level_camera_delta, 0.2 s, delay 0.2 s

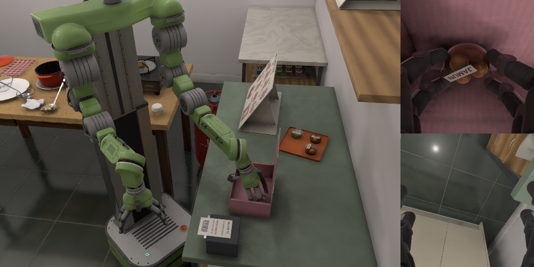R -234 970 785, 2 100 -5, 98 -1 20, 126, tips 19 -74 146, 18 74 147, -18 74 146, -18 -74 147. L 198 1065 971, 39 92 -8, 22 -1 97, 40, tips 19 27 146, 18 -28 146, -18 -29 146, -18 28 146. Base. Camera 1098, -2 61 80, 100 4 0

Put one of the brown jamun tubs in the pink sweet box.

R500500500500500500499t500500500i500500500m500500500r500500500 L501507501499500499485t500490498i500515497m500515496r500485496 B500500500
